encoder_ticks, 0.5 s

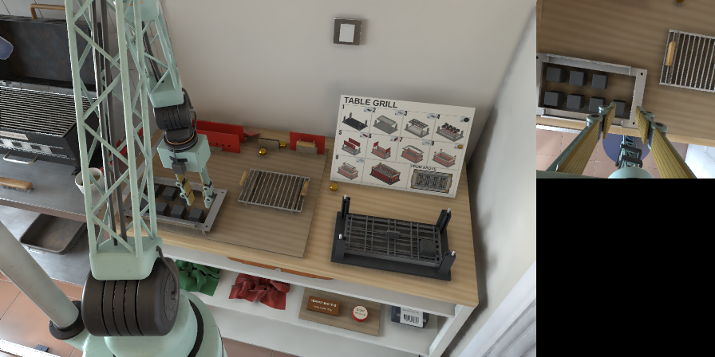R joints -23 32 142 -10 6 23, 471 184 103, 0 -2 -100, 17 -99 2, 49. Torso joints 153. Base. Camera -176 -402 1054, 61 32 -72, 41 -91 -5
1782,2418,3661,1937,2117,2311,49,153,0,0,2048

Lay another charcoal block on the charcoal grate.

1763,2455,3659,2010,2077,2267,49,153,0,0,2048
